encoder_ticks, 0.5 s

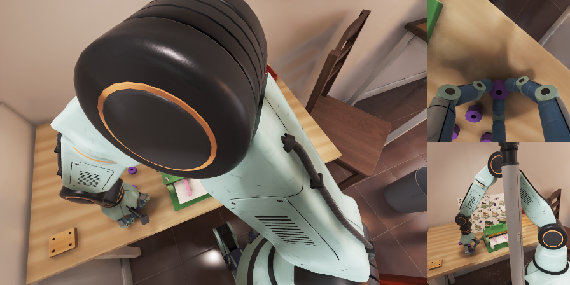R joints -53 27 113 -15 34 -31, 245 363 24, 0 0 -100, -10 100 0, 21, tips 0 -18 146, 16 9 146, -16 9 146. Torso joints 189. Base. Head -22 60. Camera 39 185 641, 46 -19 -87, -37 -93 0
1447,2358,3337,1878,2433,1700,21,0,-18,146,16,9,146,-16,9,146,189,0,0,2048,1798,2731

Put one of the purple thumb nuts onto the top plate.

1441,2318,3332,1892,2478,1687,6,0,-6,140,1,0,137,-2,1,139,189,0,0,2048,1799,2730
